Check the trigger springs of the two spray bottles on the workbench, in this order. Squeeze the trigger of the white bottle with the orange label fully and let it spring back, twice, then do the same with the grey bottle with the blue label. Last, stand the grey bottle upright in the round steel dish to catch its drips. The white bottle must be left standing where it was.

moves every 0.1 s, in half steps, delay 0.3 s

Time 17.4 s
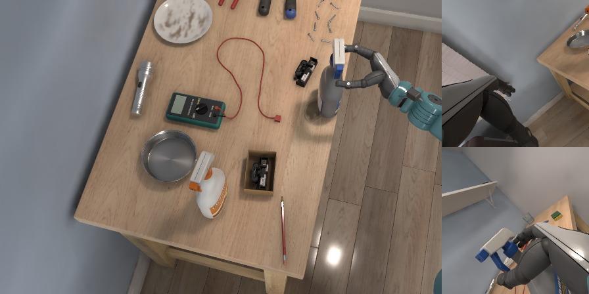C566 R547765413400500508508497600068t515506624i521589625m504589625e636763328 L462752258500600500596500473096t515512623i521394624m504394625e485745190

Rt500504500i500499500m500495500
Rt500499500m500495500
R500500502502500500500t500501500i500499500m500500501
R500502502504500500500t500511500i500492500m500498500
R500502502504500500500t501522497i500486499m500495499
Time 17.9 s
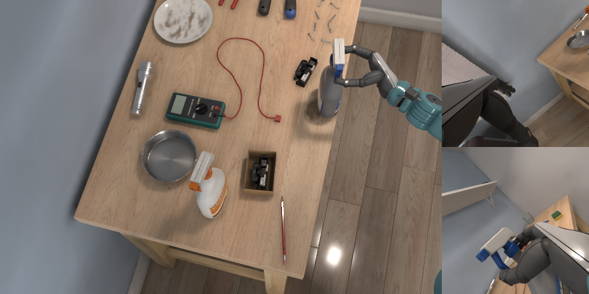C566 R547765413400500508508497600058t515510624i521585625m504582625e636762328 L462752258500600500596500473096t515512623i521394624m504394625e485745190

R502502504504500500500t501528495i500482498m500491498
R502502506504500500500t501525495
R500502504506500500500t502523495i499479497m500488498
R500502502t502521495i499479496m500488498
R502502502504502500500i499479496
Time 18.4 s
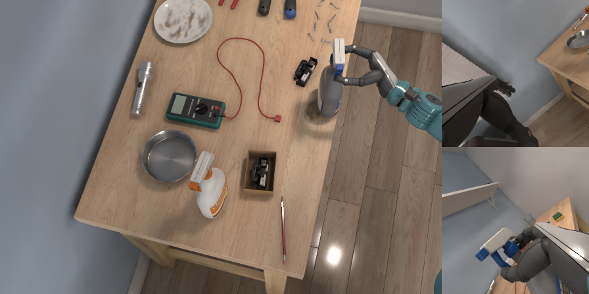C566 R547765414400500508508494600045t515520624i522581625m504579625e635764328 L462752258500600500596500473096t515512623i521394624m504394625e485745190

Rt502522495
hold
hold
hold
R500502498498500500500t501512498i500491499m500496499
